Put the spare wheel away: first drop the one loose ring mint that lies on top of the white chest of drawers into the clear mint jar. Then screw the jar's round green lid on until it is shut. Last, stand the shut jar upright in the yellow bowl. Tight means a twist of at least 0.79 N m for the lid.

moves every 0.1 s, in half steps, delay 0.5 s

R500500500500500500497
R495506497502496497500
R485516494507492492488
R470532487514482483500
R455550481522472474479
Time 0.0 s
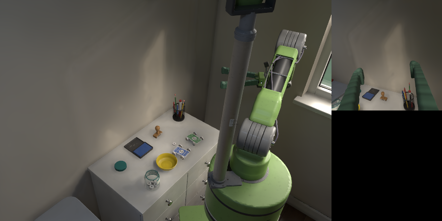C539 R575725593402507519519503598140e627643527

R447566476527464465500
R442576473532458461483
R442576473535454460500
R443578474535454460483
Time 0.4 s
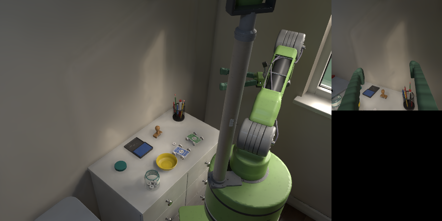C539 R572729592402513512511496599132e625643528

R445578475536452461500
R447576476535450463484
R447576476534450464500
R446576478534450464483
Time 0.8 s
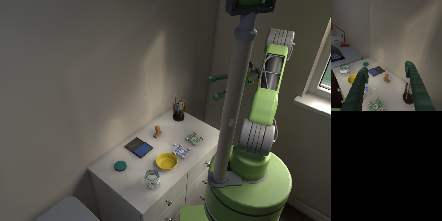C539 R559745586409539488476474593107e613643533

R448576479535448467500
R447576481534446469483
R447576481534446469500
R445574480535446472484
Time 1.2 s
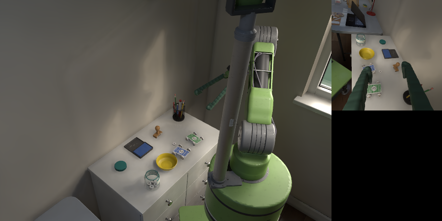C539 R547763581432567471436463567086e596640535

R445574480536446474500
R447576481535444476483
R446576482534444481500
R446578482533444482488
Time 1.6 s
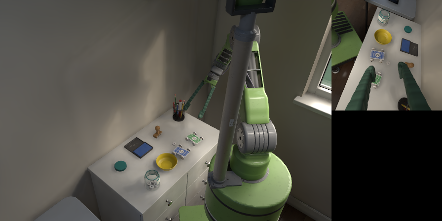C539 R535780576463588469408470525065e575639534

R454574483529450487500
R462568485520462493500
R477562491513478498500
R489560496507490500500
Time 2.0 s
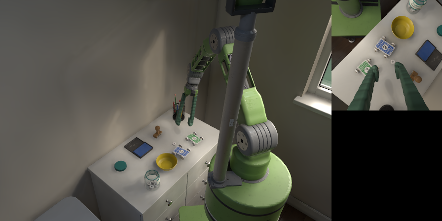C539 R523797572490598484404487477043e555641529

R495556497504496500500
R498550499
R502532501
R502512501
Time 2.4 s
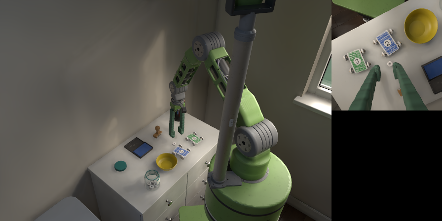C539 R514813569500600498415499448038e541647528

hold
hold
R500500500500500500494
R498502499
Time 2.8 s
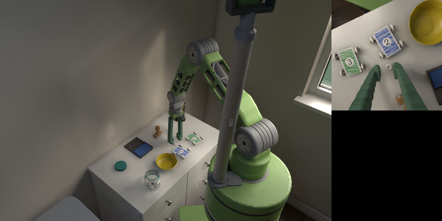C539 R514823569500600500416500446038e537655531

R498502496
R496504495
R493504496
R493504496
R496502495
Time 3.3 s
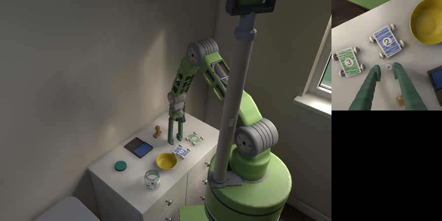C539 R514823569500600500416500446038e537655531

R498504496
R498506499
R497508501
R499508502
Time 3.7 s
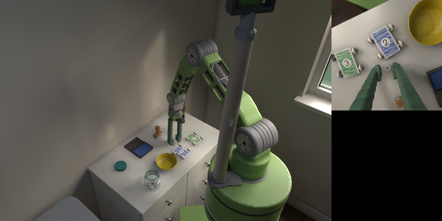C539 R512824568500600500416500446032e536655531

R500510500
R500510500
R500508500
R501508498
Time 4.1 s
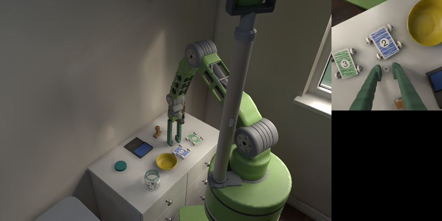C539 R512825567500600500416500446032e536656531

R501510498
R500500500
hold
hold
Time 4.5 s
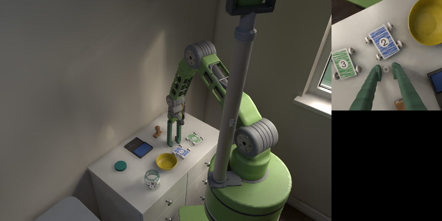C539 R512827567500600500416500446032e535658532

R501500498
hold
hold
R500502500
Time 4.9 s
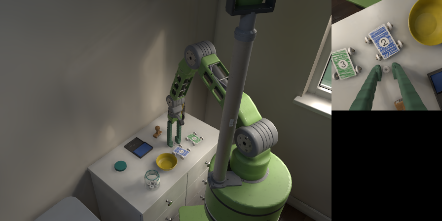C539 R512828568500600500416500446032e535658532

R500504500500500500483
hold
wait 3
R500504500500500500500
hold
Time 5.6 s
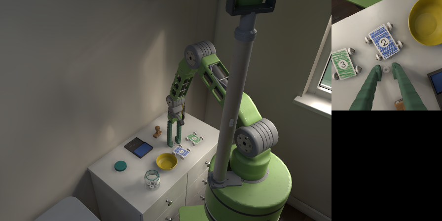C539 R512828567500600500416500446032e535658532

hold
R501506498
R501484498
R501462498
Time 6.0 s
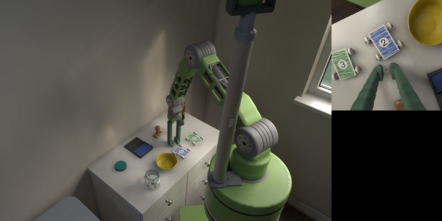C539 R512827567500600500416500446017e535658532

R499464502
hold
hold
hold
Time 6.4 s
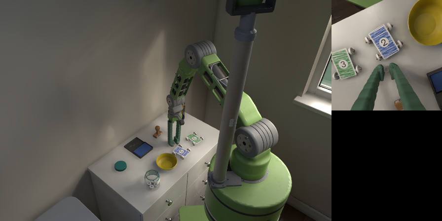C539 R512826567500600500416500446016e536656531

hold
hold
hold
R501508498500490500514
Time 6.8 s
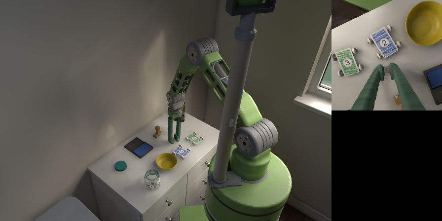C539 R512821567500600500416500446015e537653530

R499516497500480500500
R498520499500478500500
R499520497500480500500
R499520497500488500500
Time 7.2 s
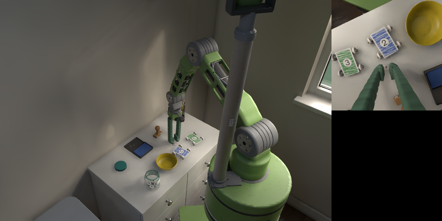C539 R512821567500600500416500446015e537653530

R500520500
R500514500
hold
R500504500500500500490
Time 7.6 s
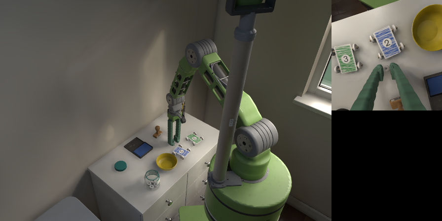C539 R512825567500600500425500434028e536656531

R500504500500500500490
R500504500500500500490
hold
hold
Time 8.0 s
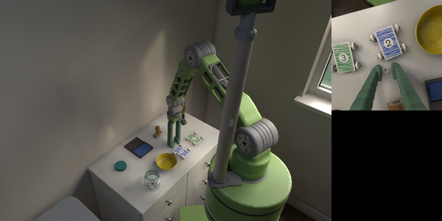C539 R512828567500600500426500433029e535658532

R500504500500500500490
R499506497500498500495
hold
R501508498
hold
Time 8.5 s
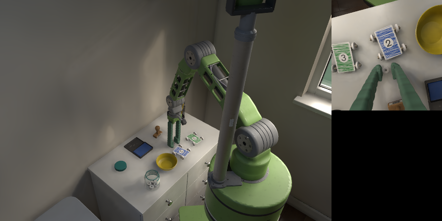C539 R512828567500600500426500433020e535658532

R501494498
R501468498
R500458500
R500476500
hold
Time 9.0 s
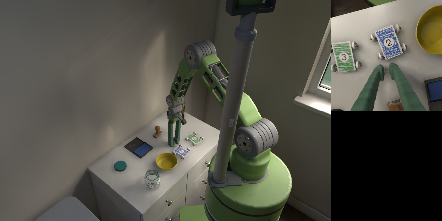C539 R512827567500600500426500432016e535658532

hold
hold
R500506500500492500514
R498516499500482500500
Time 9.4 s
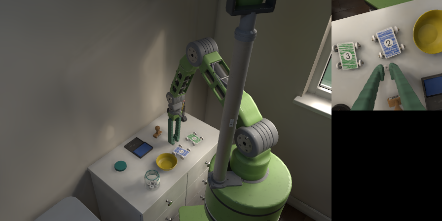C539 R512821567500600500427500432015e537653529

R499520497500478500500
R499520497500478500500
R500522500500486500500
R499520502
